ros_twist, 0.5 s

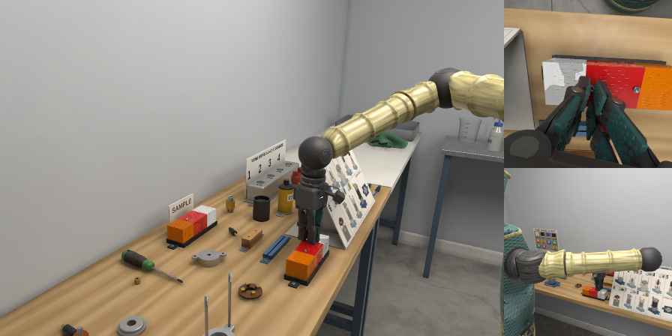R 601 -290 935, 0 0 -100, 22 98 0, 8. Camera 284 647 1435, 45 -84 -31, -88 -48 3

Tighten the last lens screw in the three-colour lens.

twist: {linear: {x: -0.018, y: -0.018, z: -0.002}, angular: {x: -0.01, y: 0.01, z: -1.94}}
gripper: {position: 0.006}
